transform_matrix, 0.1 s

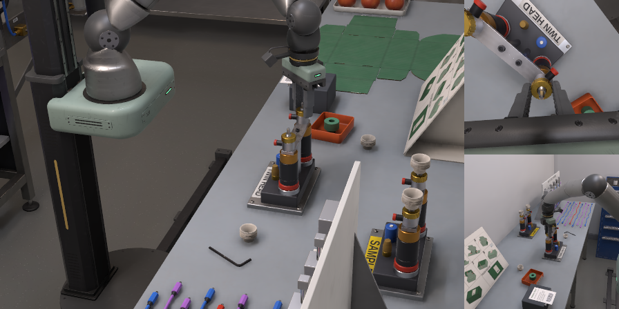R 566 -77 185, 0 0 -100, -74 67 0, 31. Base. Camera 940 -1644 999, -29 82 -50, 95 31 -4
matrix: -0.672 -0.741 0.000 0.566 -0.741 0.672 0.000 -0.077 0.000 0.000 -1.000 0.185; gripper: 0.031
base: 0.000 0.000 0.000

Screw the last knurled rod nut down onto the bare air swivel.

matrix: -0.947 -0.322 0.000 0.566 -0.322 0.947 0.000 -0.077 0.000 0.000 -1.000 0.184; gripper: 0.000
